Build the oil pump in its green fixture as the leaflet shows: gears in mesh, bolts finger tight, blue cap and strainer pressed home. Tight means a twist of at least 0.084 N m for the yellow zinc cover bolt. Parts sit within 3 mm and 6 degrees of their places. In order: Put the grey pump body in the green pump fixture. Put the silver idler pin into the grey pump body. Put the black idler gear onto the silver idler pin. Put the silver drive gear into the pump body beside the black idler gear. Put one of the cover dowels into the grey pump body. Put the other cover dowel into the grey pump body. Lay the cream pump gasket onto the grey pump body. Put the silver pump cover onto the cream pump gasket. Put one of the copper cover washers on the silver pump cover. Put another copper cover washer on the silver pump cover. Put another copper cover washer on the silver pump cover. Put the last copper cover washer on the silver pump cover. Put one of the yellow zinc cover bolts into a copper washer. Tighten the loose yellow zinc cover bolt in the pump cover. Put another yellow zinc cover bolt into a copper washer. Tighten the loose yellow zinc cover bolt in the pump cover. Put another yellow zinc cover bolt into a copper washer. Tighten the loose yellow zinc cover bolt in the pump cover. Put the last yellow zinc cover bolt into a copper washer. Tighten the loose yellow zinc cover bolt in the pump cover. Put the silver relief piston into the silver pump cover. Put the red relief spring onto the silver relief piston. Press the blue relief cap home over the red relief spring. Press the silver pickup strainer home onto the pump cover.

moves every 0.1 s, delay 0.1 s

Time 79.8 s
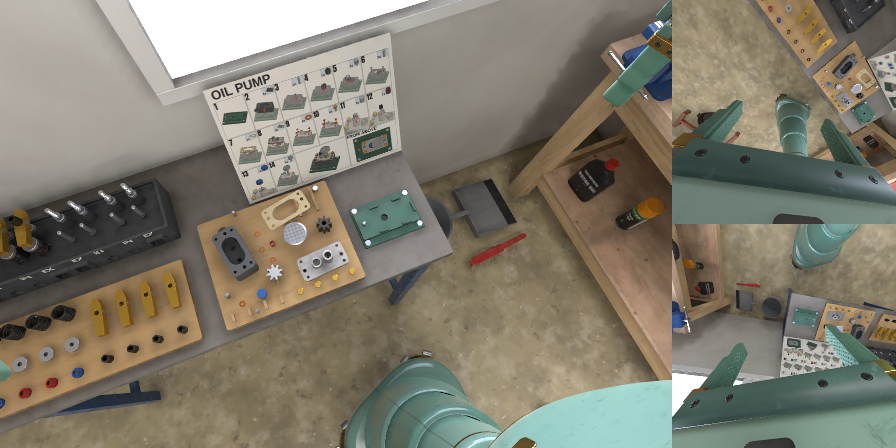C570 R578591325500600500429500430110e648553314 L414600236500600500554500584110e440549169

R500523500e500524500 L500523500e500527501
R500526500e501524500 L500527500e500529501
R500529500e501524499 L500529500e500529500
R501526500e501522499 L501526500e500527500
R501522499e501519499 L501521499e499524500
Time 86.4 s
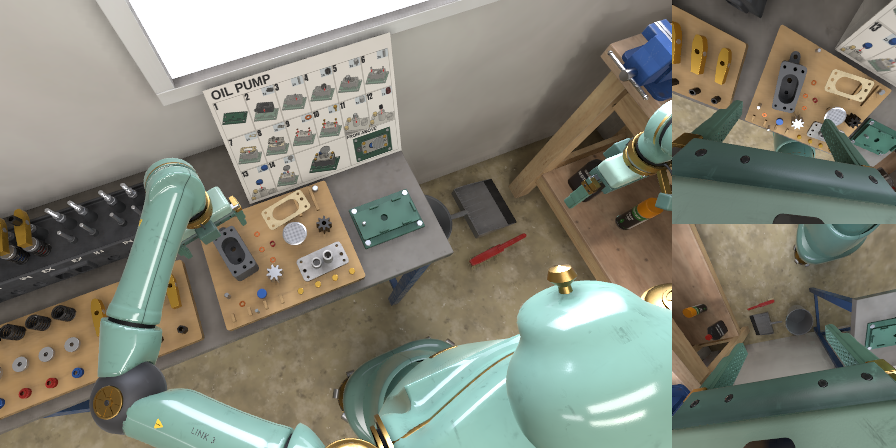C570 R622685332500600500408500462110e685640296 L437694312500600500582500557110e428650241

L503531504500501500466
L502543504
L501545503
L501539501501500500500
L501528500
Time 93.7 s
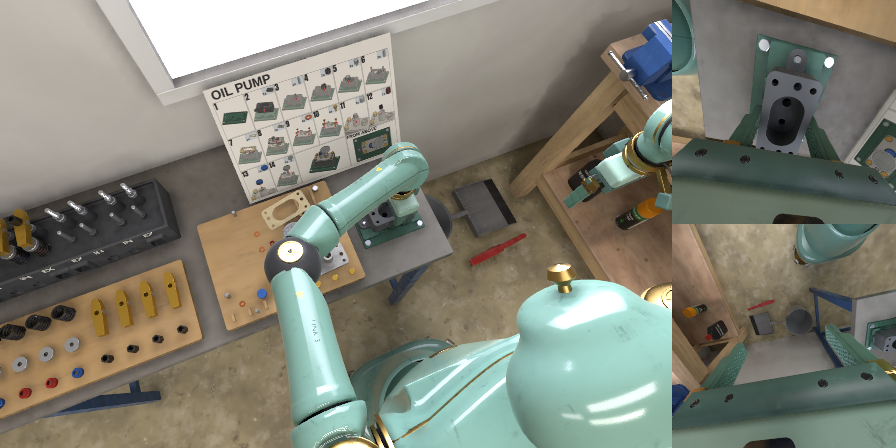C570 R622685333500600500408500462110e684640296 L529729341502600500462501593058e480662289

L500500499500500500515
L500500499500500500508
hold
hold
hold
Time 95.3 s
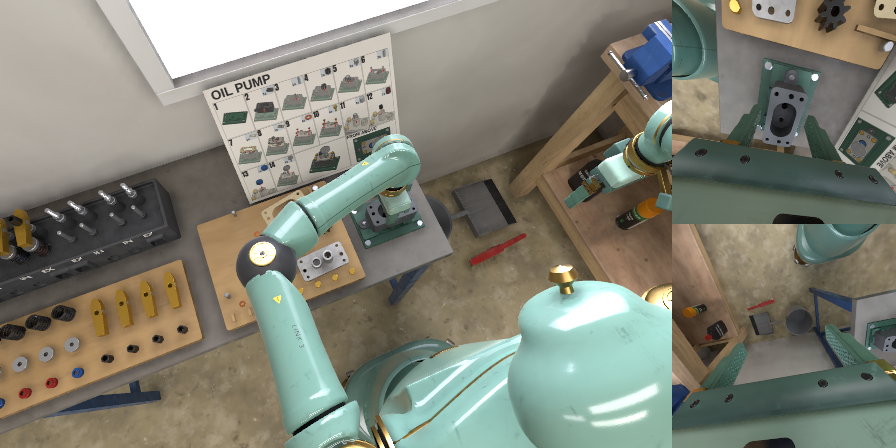C570 R622685332500600500408500462110e684640296 L521716336502600501462500593051e470654287

L450500473499500501491
L449500473
L450500473499500500490
L450500473
L450501473499500500491
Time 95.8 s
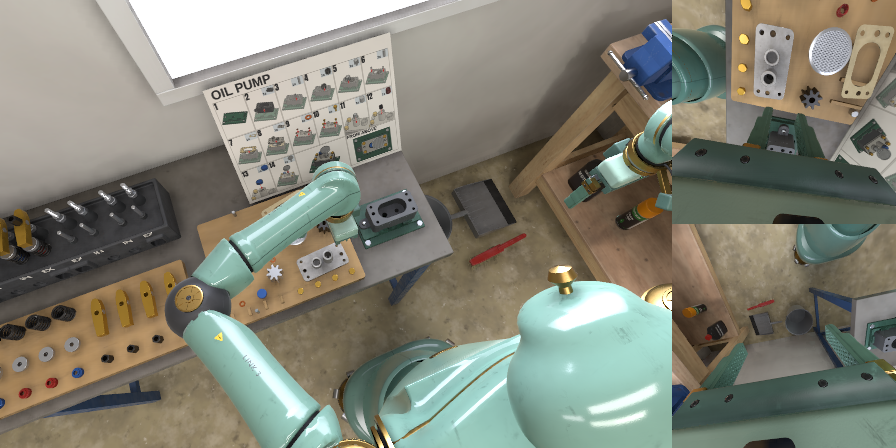C570 R622685332500600500408500462110e684640296 L494715322501600501462500593032e447653271

L450501473
L450500474499500501497
L450500474
L449500473
L450502473
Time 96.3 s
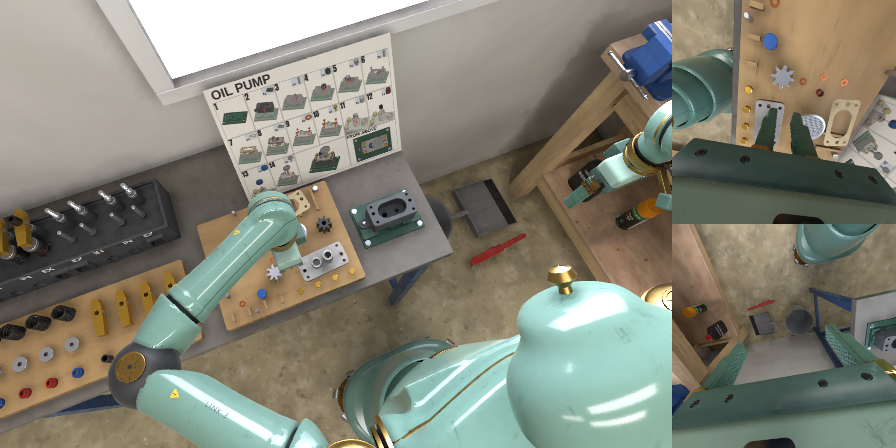C570 R622685332500600500408500462110e684640296 L465715306501600500462500593020e429652244

L451504474
L452507474
L453512475
L460517479
L470519484
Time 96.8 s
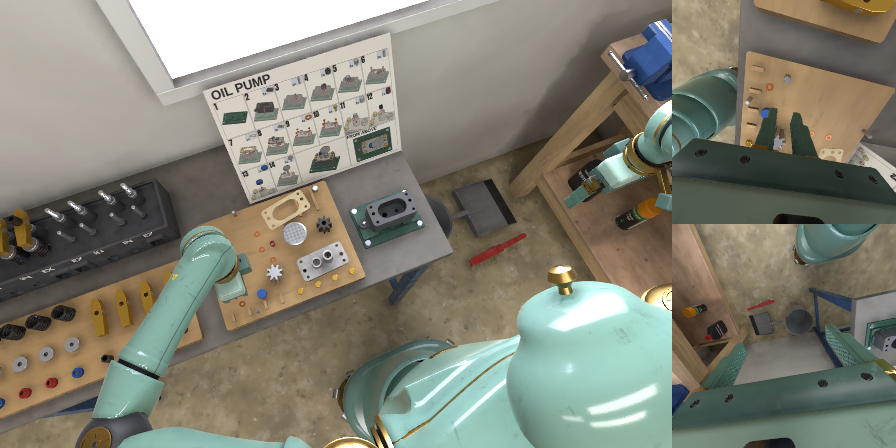C570 R622685332500600500408500462110e684640296 L442720294501600500462500593020e425653226

L482517491
L492513496
L498507498
hold
hold
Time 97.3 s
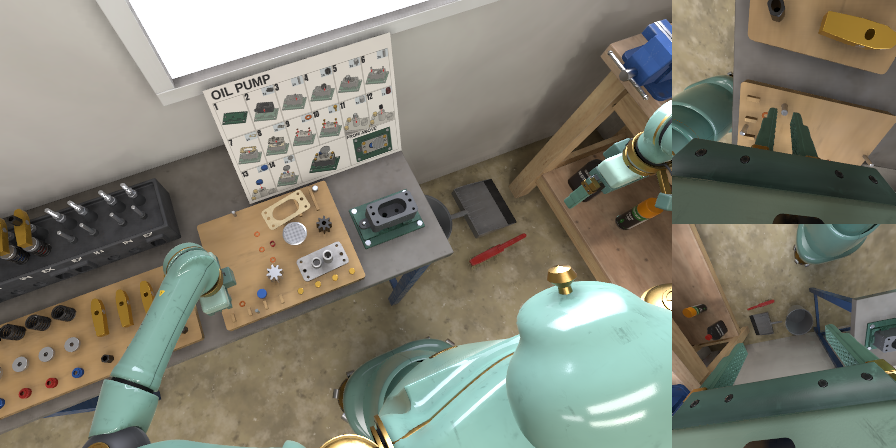C570 R622685332500600500408500462110e684640296 L435727290500600500462500593020e425655221

hold
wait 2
L501500501
L501500502
hold
hold
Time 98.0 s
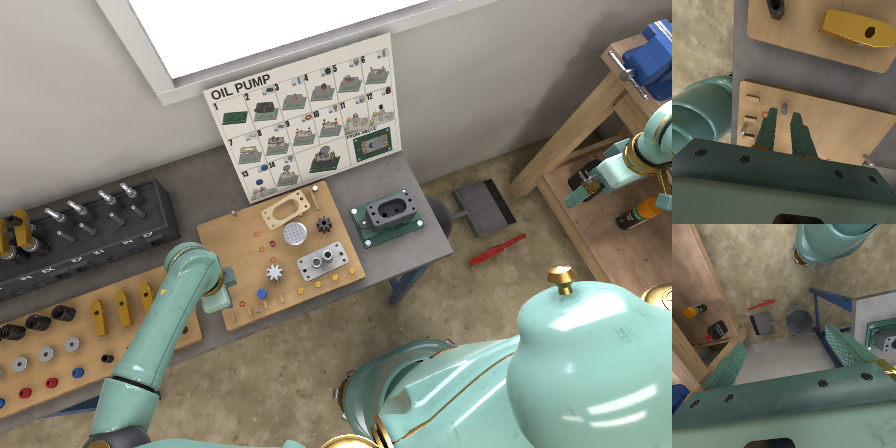C570 R622685332500600500408500462110e684640296 L435727291500600500462500593020e425655221

L500499499
L500500499
L500504499
L500508499
L500509500
L500506500
L500503499
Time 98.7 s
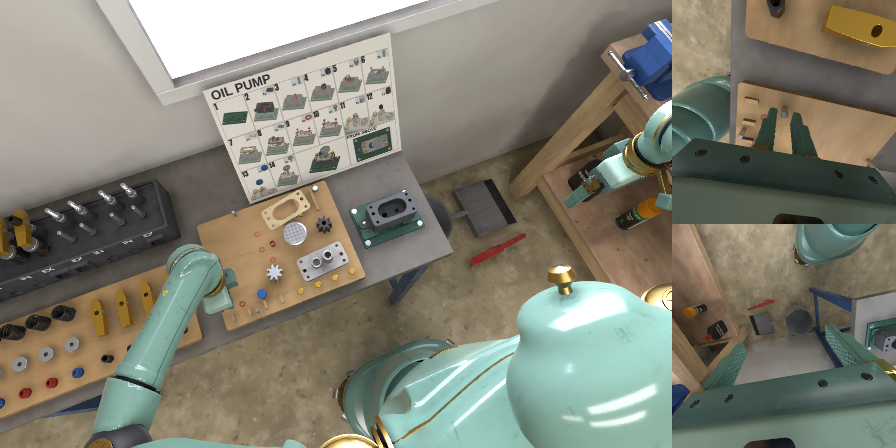C570 R622685332500600500408500462110e684640296 L435730290500600500462500593020e425656222

hold
hold
L500500500501500500480
hold
hold
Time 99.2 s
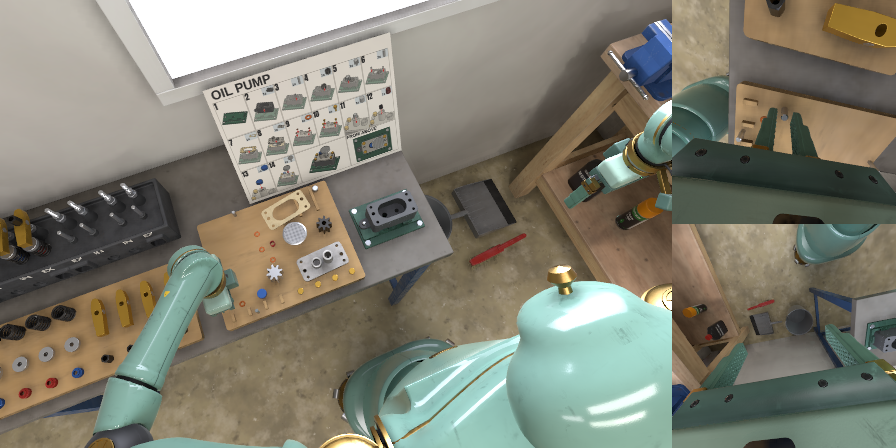C570 R622685332500600500408500462110e684640296 L435731290500600500462500593016e425656221

hold
hold
hold
L500492500
L500483500
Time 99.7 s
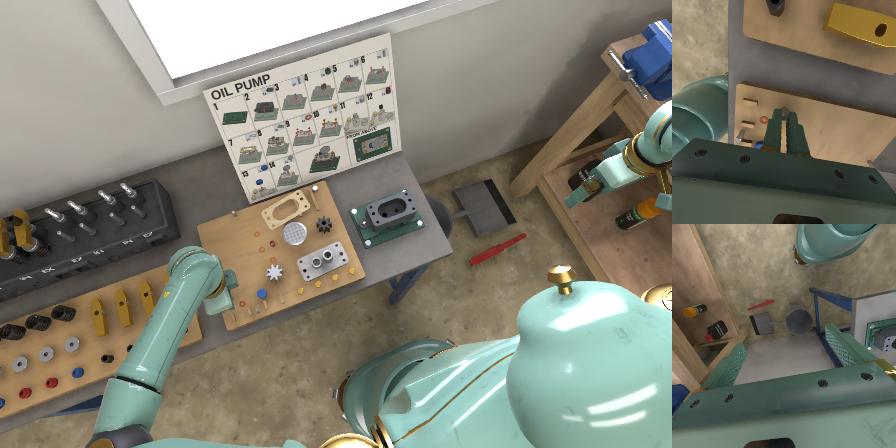C570 R622685332500600500408500462110e684640296 L435731290500600501462500593008e425656221

L500470500
L504461501
L517462508
L531470516
L541480522e503492531
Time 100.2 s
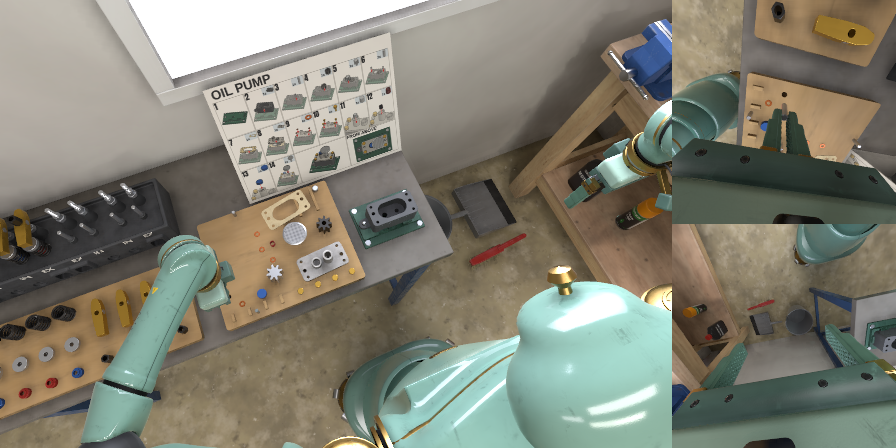C570 R622685332500600500408500462110e684640296 L438715292500600501462499593008e424651221

L545488523
L546494523
L547498524
L547499524
L547499524
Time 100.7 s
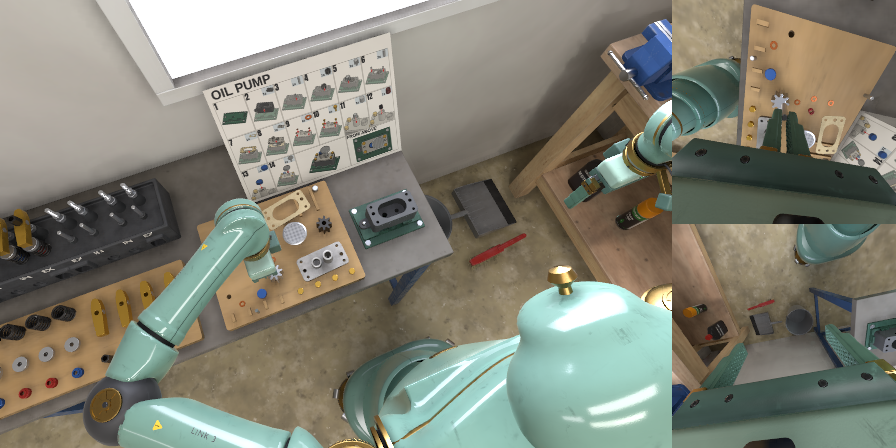C570 R622685332500600500408500462110e684640296 L461709304500600500462500593008e428649241

L547499524
L546499523
L547500523
L547500524
L546499524
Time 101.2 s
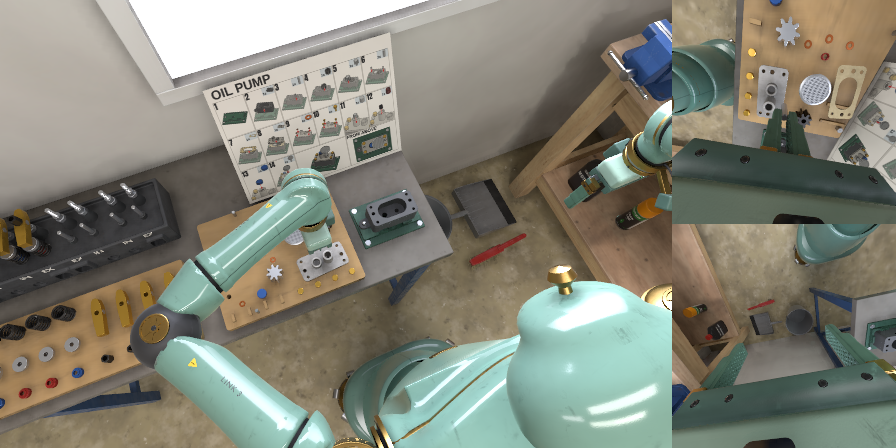C570 R622685332500600500408500462110e684640296 L487709318500600500462500593008e439649263

L546499524
L547499523
L547499523
L546499524
L546501524501500500500
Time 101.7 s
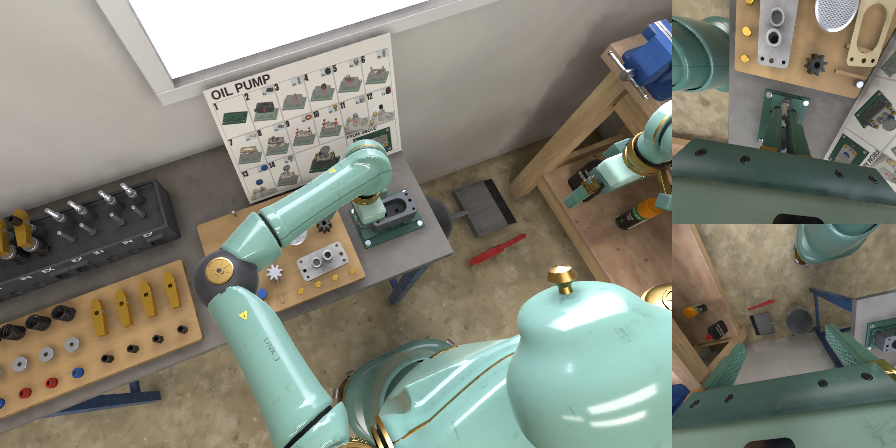C570 R622685332500600500408500462110e684640296 L512709331500600500462501593008e459649282

L545505523
L540511521
L524521513
L508528504
L499524500
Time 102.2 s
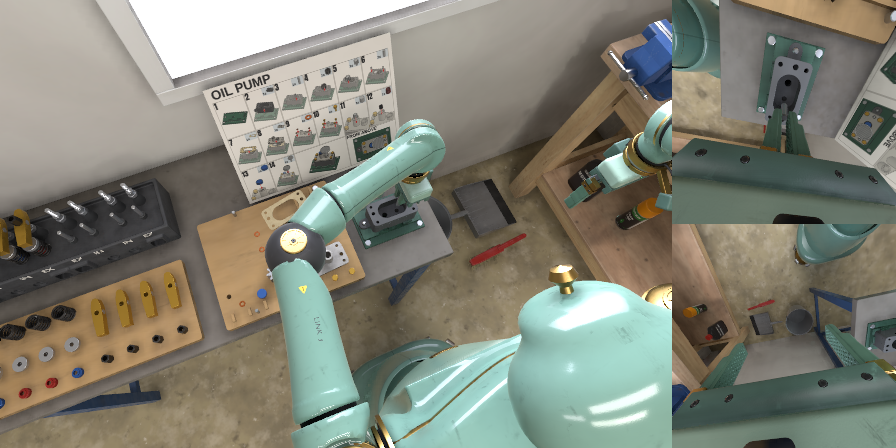C570 R622685332500600500408500462110e684640296 L533714342500600499462501593008e482652292

L497516499
L499507500
L500502500
hold
hold
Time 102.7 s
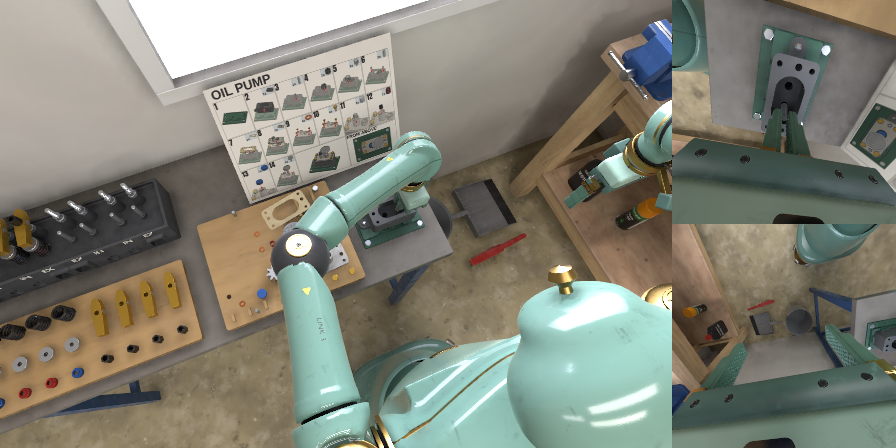C570 R622685332500600500408500462110e684640296 L533722343501600500462500593008e483657291

hold
hold
L499499499
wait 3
L500500499
L500502499
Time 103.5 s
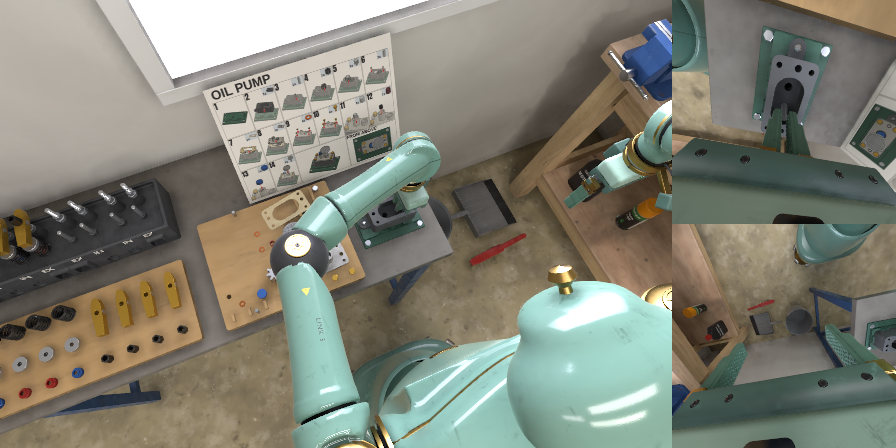C570 R622685332500600500408500462110e684640296 L533722342501600500462500593008e482657291

L500503500
L500503500
L500503500
L500504499
L500505499
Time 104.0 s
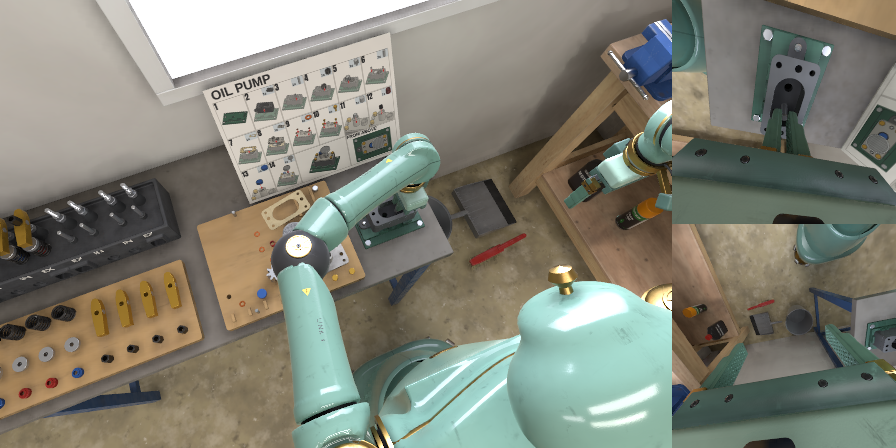C570 R622685332500600500408500462110e684640296 L533723343500600500462500593008e483658291

L500507499
L500500500500500500500
hold
hold
hold
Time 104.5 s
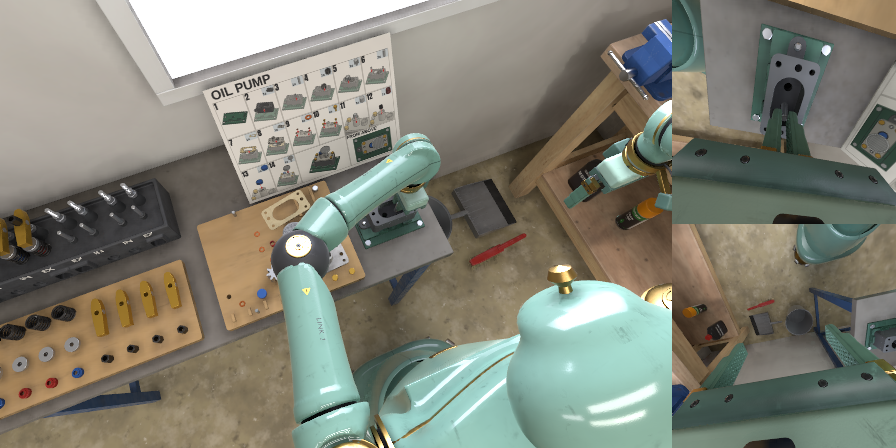C570 R622685332500600500408500462110e684640296 L533723343500600501462500593008e483658291

hold
hold
L500498499
L500497499
L500496500
L500496500
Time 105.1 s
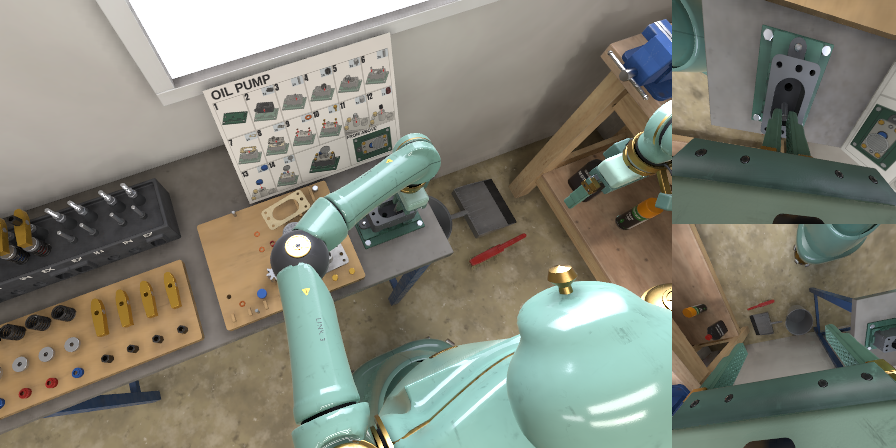C570 R622685332500600500408500462110e684640296 L533723342500600501462500593008e482658291

hold
hold
hold
L500500500500500499500
L500501499500500497500
L500503499
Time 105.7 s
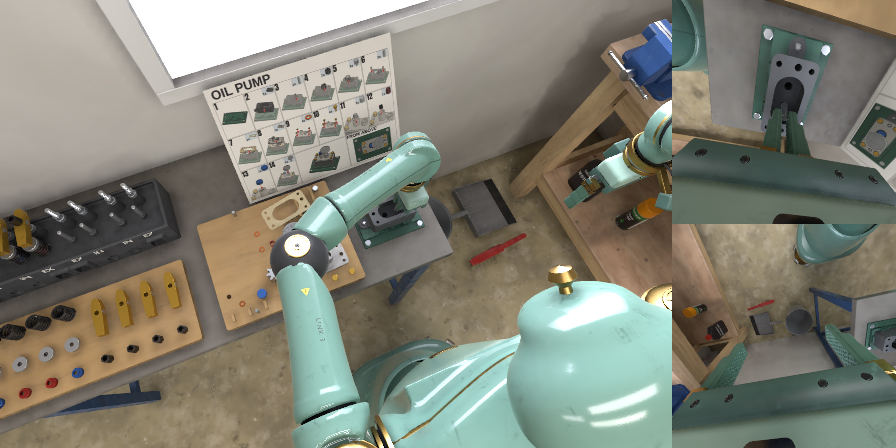C570 R622685332500600500408500462110e684640296 L533722343502600501462500593008e482658291

L501505499
L501505500
L500505500
L499508499
L499510499500500500500
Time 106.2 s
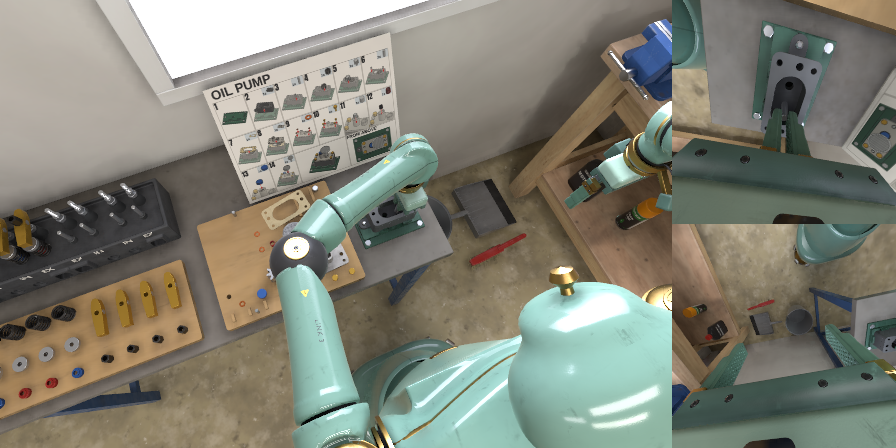C570 R622685332500600500408500462110e684640296 L533724343503600501462500593008e482659291

L500505499
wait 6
L500500499
hold
hold
L500500499500500500514
L500500499500500500504
hold
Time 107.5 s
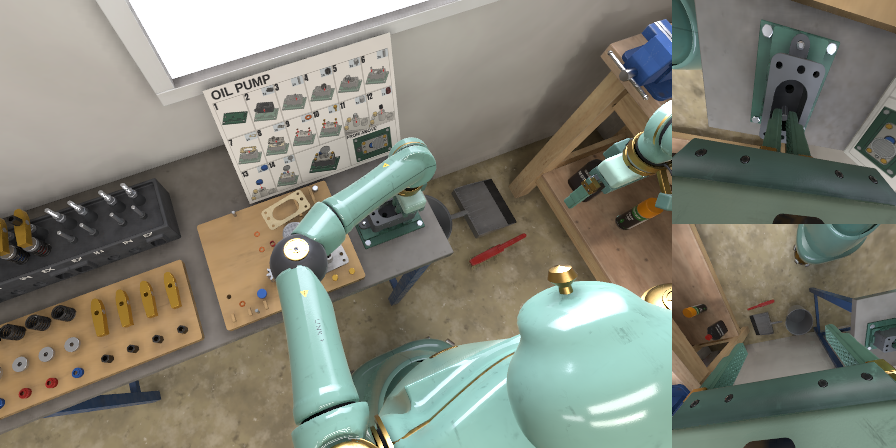C570 R622685332500600500408500462110e684640296 L533726342503600501462500593008e482661290

hold
hold
hold
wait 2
L500492499
L496484498500500500510
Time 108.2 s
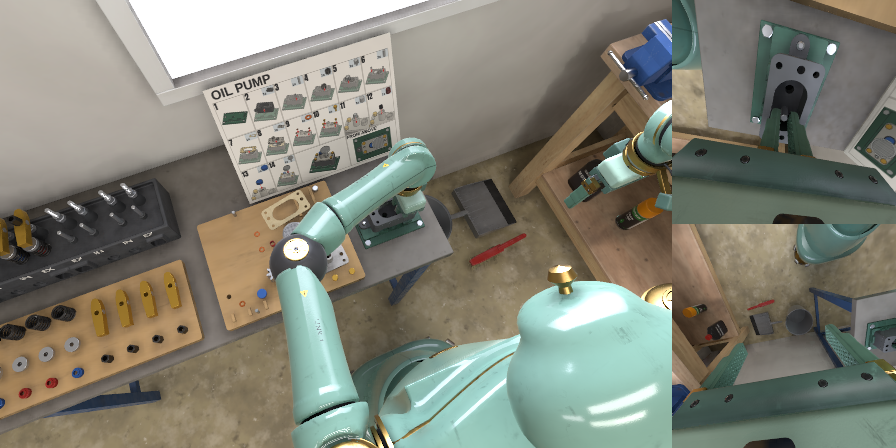C570 R622685332500600500408500462110e684640296 L533726342503600501462500593012e482661290

L480481495
L461486492499499501525
L448492490
L444497489499499501507
L444501488499498501500
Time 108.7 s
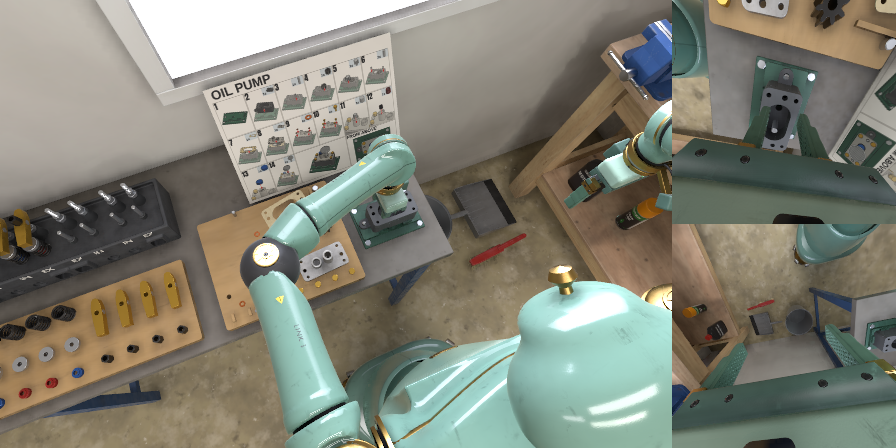C570 R622685332500600500408500462110e684640296 L519719339502600501462500592039e469656286

L445504488
L451508490499499501500
L461511492
L474512495
L488510497
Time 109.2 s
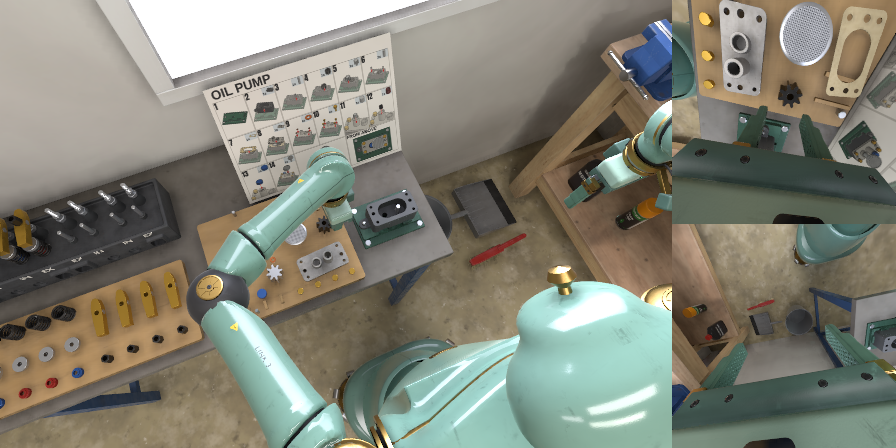C570 R622685332500600500408500462110e684640296 L492723334501600500460500592046e451658274

L495505498
hold
L500500500
hold
L501501500
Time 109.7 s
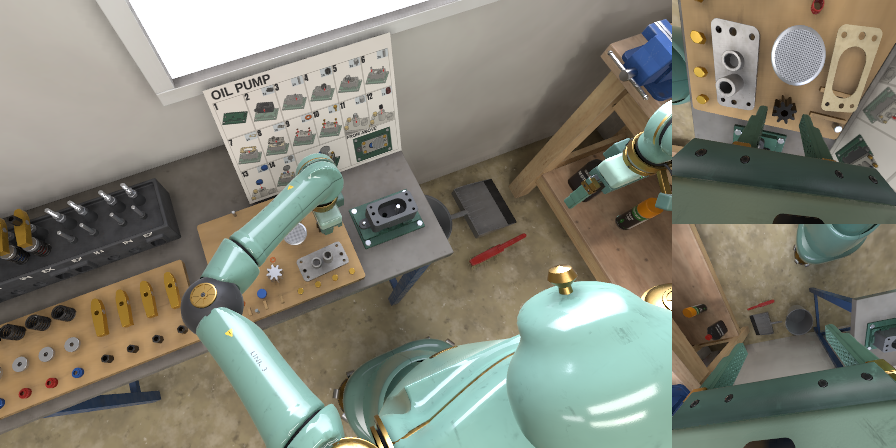C570 R622685332500600500408500462110e684640296 L489725333501600500460500591046e450659273

L501504500
L501508500
L501509500
L500507500
hold
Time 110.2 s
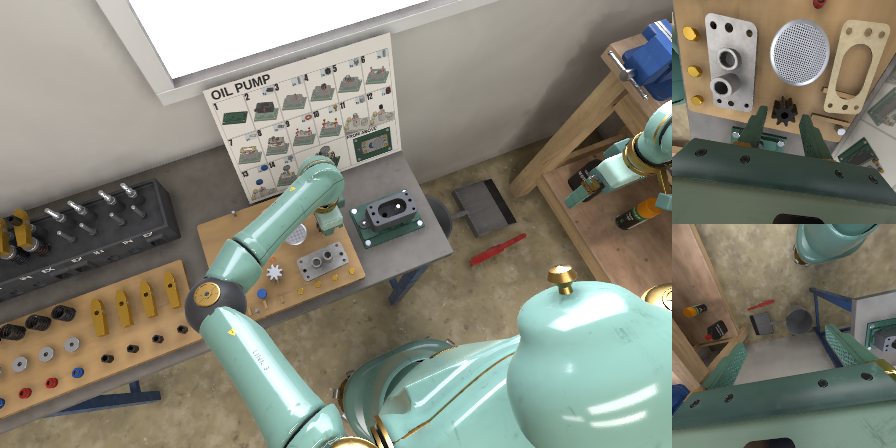C570 R622685332500600500408500462110e684640296 L489728333501600500460501592046e451661273

hold
L500500499500500500482
hold
hold
hold
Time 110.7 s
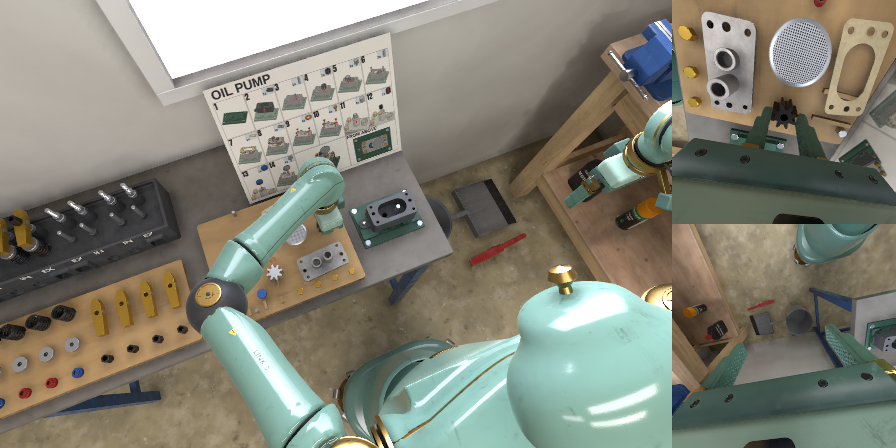C570 R622685332500600500408500462110e684640296 L489729333501600500460500592035e451662273

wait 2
L501494500
L504487501
L514477503
L525472504
L535473507500501500500
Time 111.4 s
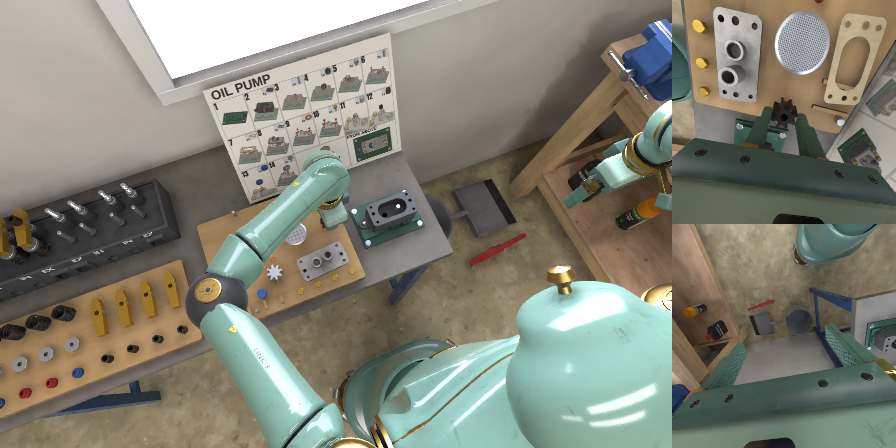C570 R622685332500600500408500462110e684640296 L493723334501600500460500591035e451659274

L541479508
L546484509500501500500
L547489509
L547494509500501500500
L546498509
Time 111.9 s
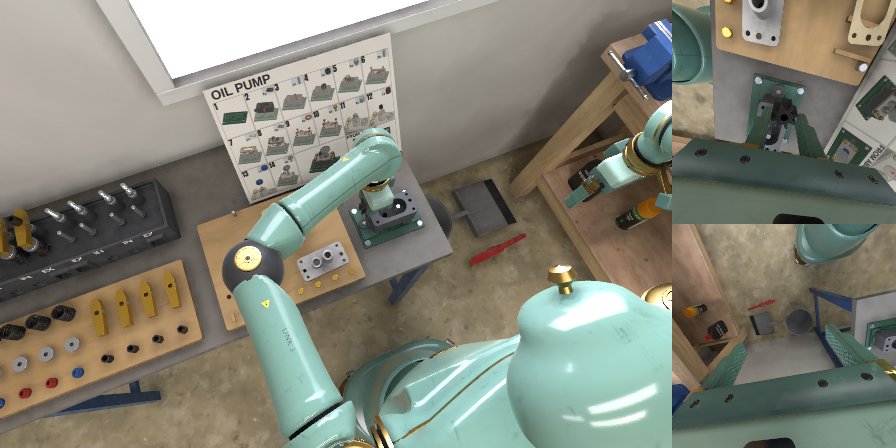C570 R622685332500600500408500462110e684640296 L516714339501600499461501592035e466652285

L540502508501501500500
L531505506
L518507503
L508507501
L502505500
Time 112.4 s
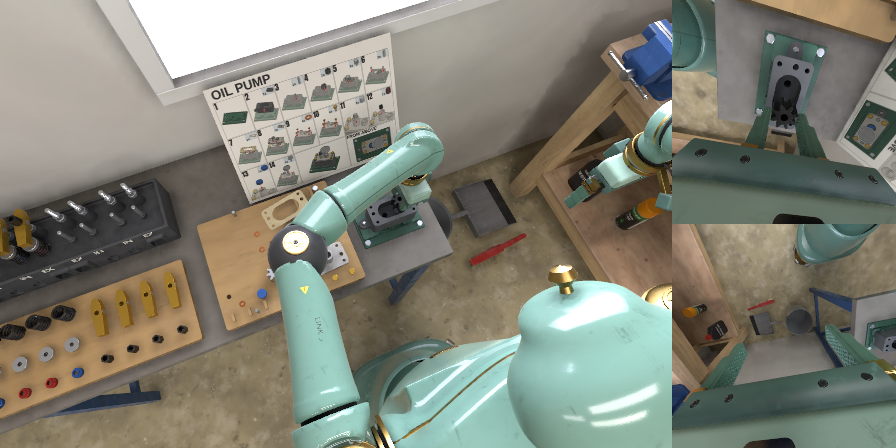C570 R622685332500600500408500462110e684640296 L533716343500600499462501592035e482654291

hold
hold
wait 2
L499501499
L499503499
L500504499
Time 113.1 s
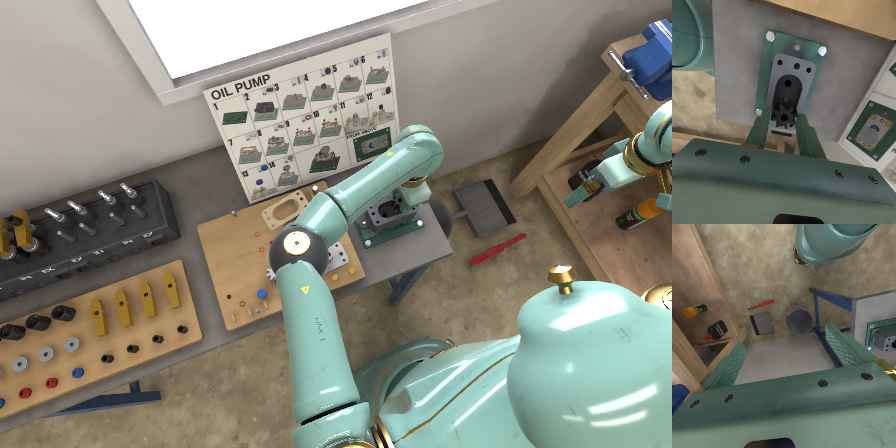C570 R622685332500600500408500462110e684640296 L533718343501600500462501592035e482655291

L500505500
L500505500
L500505499
L500505499
L500505499
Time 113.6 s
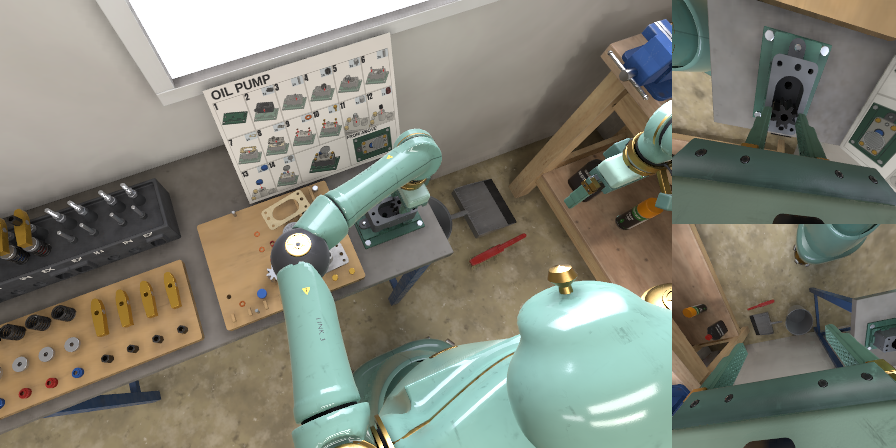C570 R622685332500600500408500462110e684640296 L533721343501600500462501592035e483657291

L500504500
L500504500
L500504499
L500504499
hold
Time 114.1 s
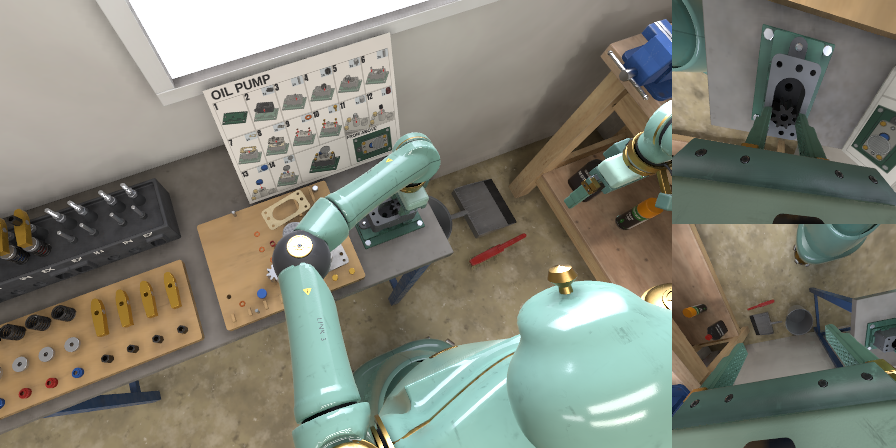C570 R622685332500600500408500462110e684640296 L533724343501600500462501592035e483658291

hold
hold
L500499500500500500515
L500499500500500500508
hold
hold
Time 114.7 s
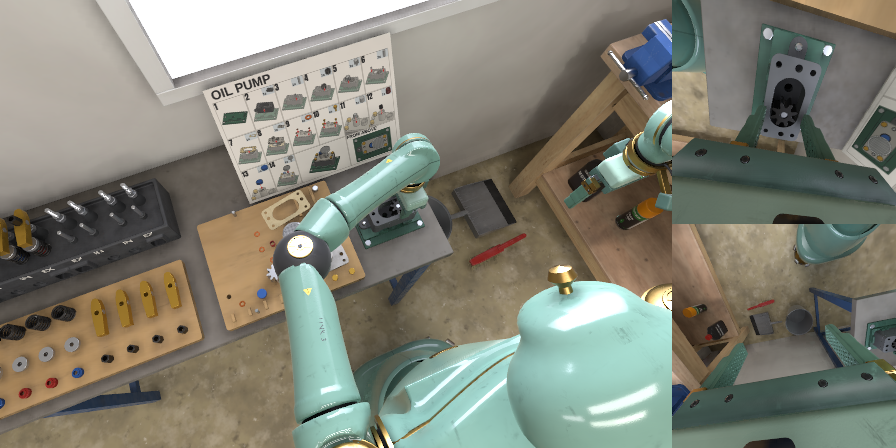C570 R622685332500600500408500462110e684640296 L533724343501600500462501592045e483659291

hold
hold
L500493499
L498486498
L486484492500498500500
L472486485500496500500
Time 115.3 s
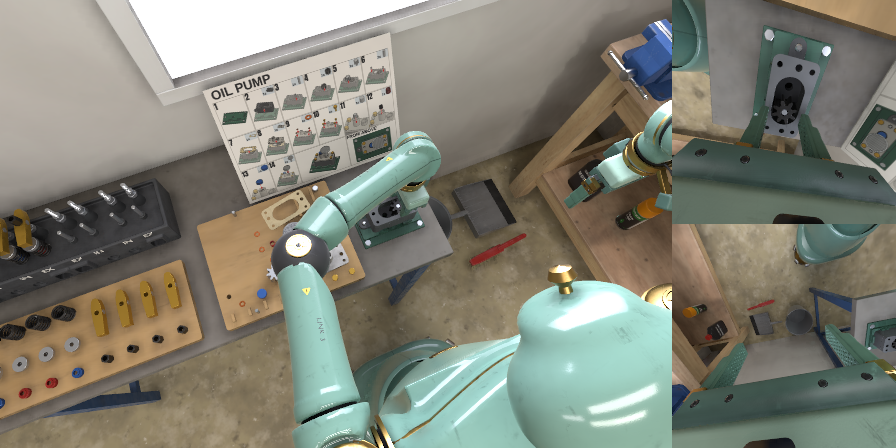C570 R622685332500600500408500462110e684640296 L533721342501600500462501592043e482657291

L461491479500494500500
L456496476500493500505
L454499475499493500500
L455499475499493500500
L455500475499493500500
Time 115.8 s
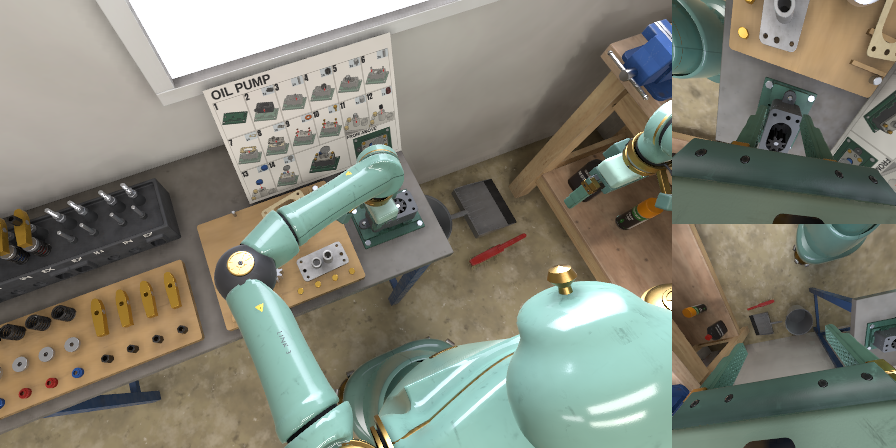C570 R622685332500600500408500462110e684640296 L513717332501600501452500588048e460653282

L455500475499493500500
L454500475499493500500
L454500475499493500500
L454500475499493500503
L456501475499493500500
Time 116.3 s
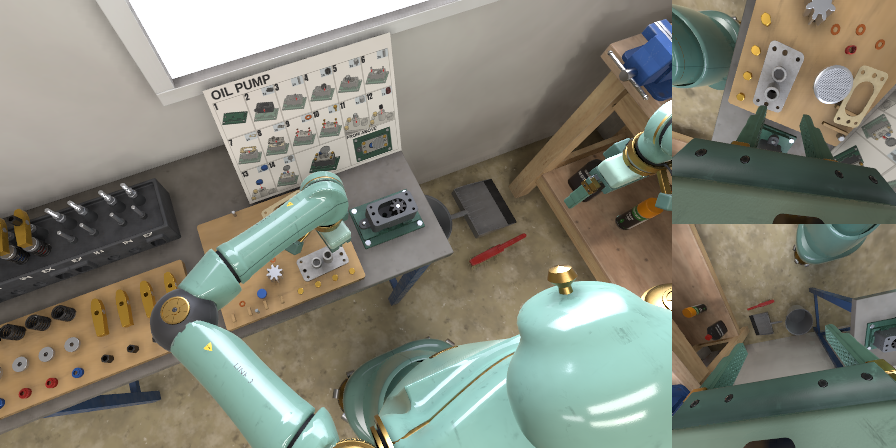C570 R622685332500600500408500462110e684640296 L489717318501600500441500581048e441652264

L456503475500493501497
L457506476500493501500
L463510479499494500500
L472513484499496500500
L483512491500497500500
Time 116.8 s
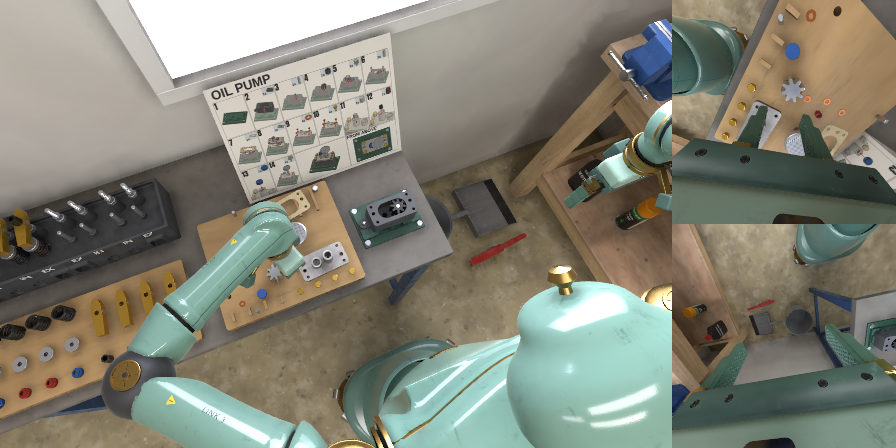C570 R622685332500600500408500462110e684640296 L466720305501600500432500573046e429652244

L492509496
L497504499
L500501499
hold
hold
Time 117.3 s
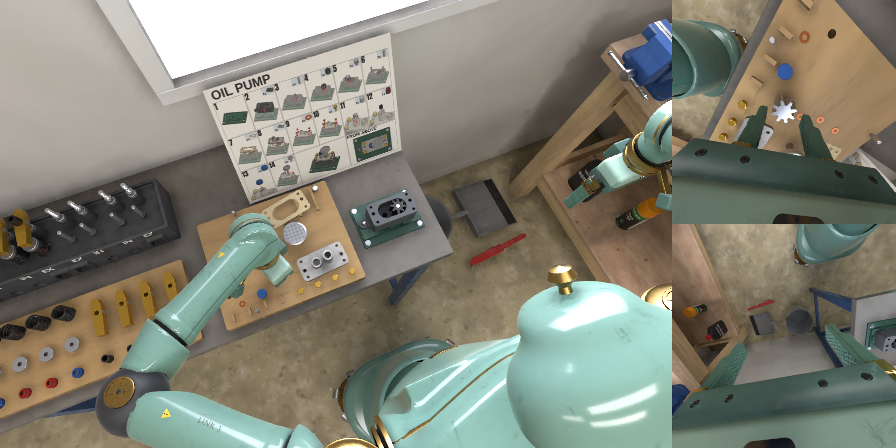C570 R622685332500600500408500462110e684640296 L462724303501600500430500571046e428654240

hold
hold
L500500500
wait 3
L500504500
L500508500500500501500
L500508500
L500506500
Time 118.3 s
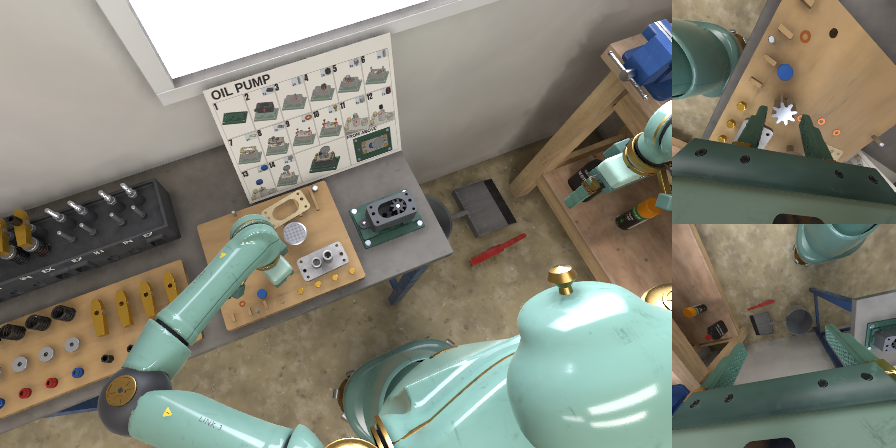C570 R622685332500600500408500462110e684640296 L462726303500600500430500571046e428655240

hold
L500501499
hold
L500500500500500500482
hold
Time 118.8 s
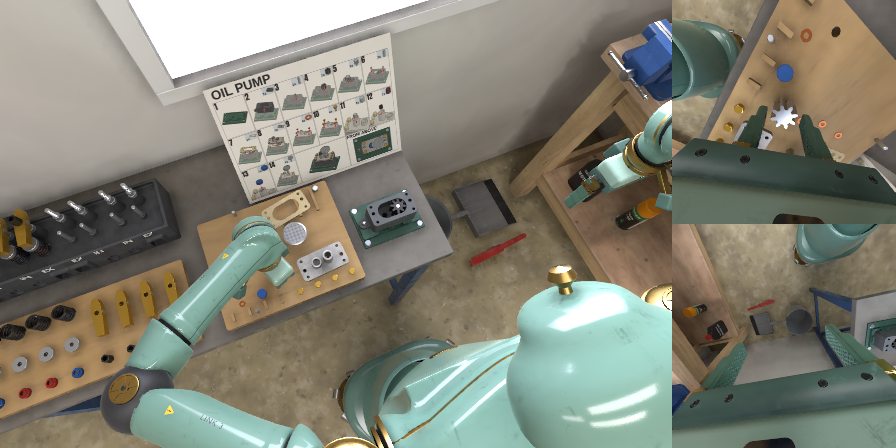C570 R622685332500600500408500462110e684640296 L462727303500600500430500571046e429656241

hold
hold
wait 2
L500493500
L500484500
L501471500
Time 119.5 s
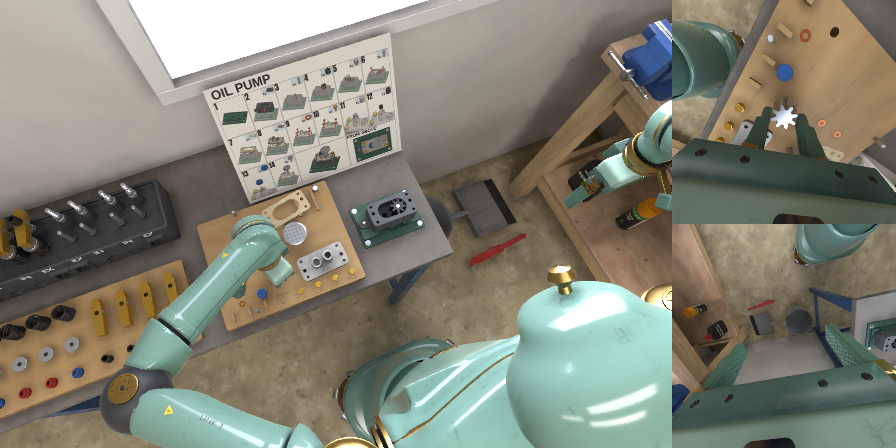C570 R622685332500600500408500462110e684640296 L462725303500600500430500571035e428654240

L504460502
L516460509
L529466516
L539475522
L542483523
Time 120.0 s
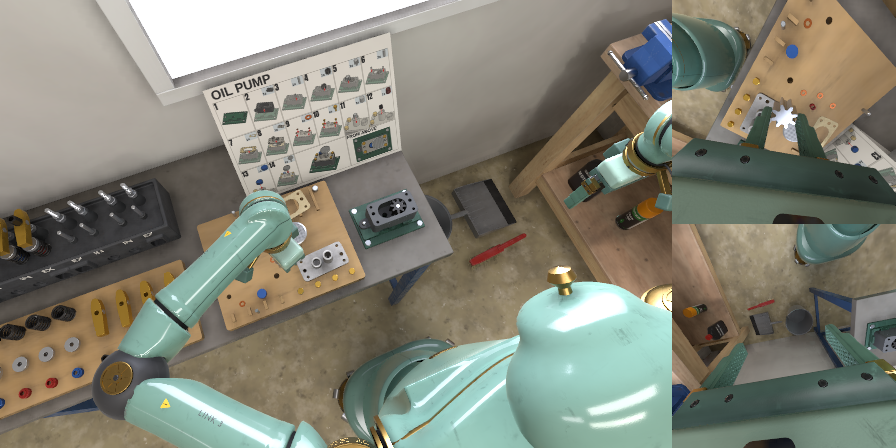C570 R622685332500600500408500462110e684640296 L470708308500600500430500571035e430647246

L544490524
L544494524
L544497524500501500500
L545498524
L545499525
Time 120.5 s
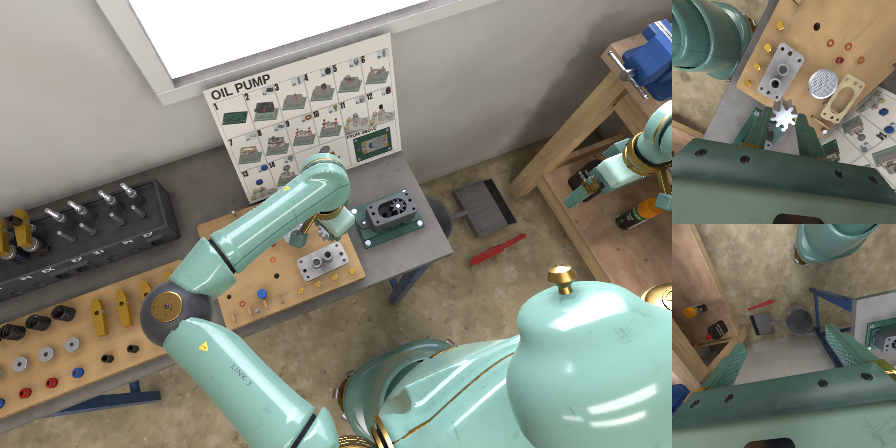C570 R622685332500600500408500462110e684640296 L494704322500600499430500572035e443643268

L545499525
L544499524
L544501524
L543506524
L539512521
